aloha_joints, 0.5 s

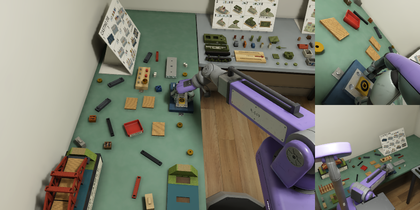R joints 63 73 54 38 -55 -85, 396 -465 45, 2 -14 -99, 100 3 1, 49, tips 15 13 122, 24 77 123, 6 78 123, -8 30 72, -18 31 65. Torso joints 702. Base. Camera 473 401 975, 3 -66 -75, -100 -7 2
[1.099, 1.273, 0.054, 0.666, -0.957, -1.478, 0.53, 0.015, 0.013, 0.122, 0.024, 0.077, 0.123, 0.006, 0.078, 0.123, -0.008, 0.030, 0.072, -0.018, 0.031, 0.065, 0.702, 0.000, 0.000, 0.000]

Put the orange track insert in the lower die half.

[1.087, 1.293, 0.049, 0.651, -0.955, -1.436, 0.49, 0.015, 0.017, 0.122, 0.024, 0.077, 0.124, 0.006, 0.078, 0.123, -0.009, 0.031, 0.078, -0.018, 0.033, 0.070, 0.702, 0.000, 0.000, 0.000]
